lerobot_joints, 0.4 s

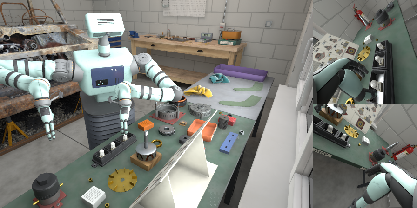R joints -26 99 35 144 85 -73 82, 375 -321 113, -12 0 -99, 99 0 -12, 81, tips 13 -10 103, 18 89 104, 3 90 105. L joints 75 33 -63 125 73 -122 120, 451 -9 78, 4 0 -100, -96 26 -4, 43, tips 12 -12 104, 20 -67 106, 5 -68 105. Torso joints 142. Base. Camera 1235 -213 606, -81 39 -43, 43 90 1
{"right_j1.pos": -25.8, "right_j2.pos": 98.5, "right_j3.pos": 34.7, "right_j4.pos": 144.2, "right_j5.pos": 84.8, "right_j6.pos": -72.8, "right_j7.pos": 81.8, "right_grip.pos": 100, "right_thumb_x.pos": 12.6, "right_thumb_y.pos": -10.4, "right_thumb_z.pos": 103.3, "right_index_x.pos": 17.8, "right_index_y.pos": 89.0, "right_index_z.pos": 104.3, "right_middle_x.pos": 3.4, "right_middle_y.pos": 89.6, "right_middle_z.pos": 105.3, "left_j1.pos": 74.8, "left_j2.pos": 33.1, "left_j3.pos": -62.7, "left_j4.pos": 125.2, "left_j5.pos": 72.9, "left_j6.pos": -122.0, "left_j7.pos": 119.7, "left_grip.pos": 53, "left_thumb_x.pos": 12.4, "left_thumb_y.pos": -12.3, "left_thumb_z.pos": 104.5, "left_index_x.pos": 20.0, "left_index_y.pos": -67.1, "left_index_z.pos": 105.6, "left_middle_x.pos": 5.2, "left_middle_y.pos": -67.7, "left_middle_z.pos": 105.3, "t1.pos": 142.5, "forward.pos": 0.0, "left.pos": 0.0, "turn_left.pos": 0.0}

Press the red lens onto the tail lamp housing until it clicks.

{"right_j1.pos": -25.8, "right_j2.pos": 98.6, "right_j3.pos": 34.7, "right_j4.pos": 144.2, "right_j5.pos": 84.8, "right_j6.pos": -72.7, "right_j7.pos": 81.9, "right_grip.pos": 100, "right_thumb_x.pos": 12.6, "right_thumb_y.pos": -10.3, "right_thumb_z.pos": 103.3, "right_index_x.pos": 17.8, "right_index_y.pos": 89.0, "right_index_z.pos": 104.3, "right_middle_x.pos": 3.4, "right_middle_y.pos": 89.6, "right_middle_z.pos": 105.3, "left_j1.pos": 82.4, "left_j2.pos": 34.4, "left_j3.pos": -59.0, "left_j4.pos": 126.6, "left_j5.pos": 85.8, "left_j6.pos": -127.7, "left_j7.pos": 124.8, "left_grip.pos": 100, "left_thumb_x.pos": 12.3, "left_thumb_y.pos": 9.3, "left_thumb_z.pos": 103.5, "left_index_x.pos": 20.1, "left_index_y.pos": -86.1, "left_index_z.pos": 105.2, "left_middle_x.pos": 5.2, "left_middle_y.pos": -87.4, "left_middle_z.pos": 105.4, "t1.pos": 142.5, "forward.pos": 0.1, "left.pos": 0.0, "turn_left.pos": 0.0}
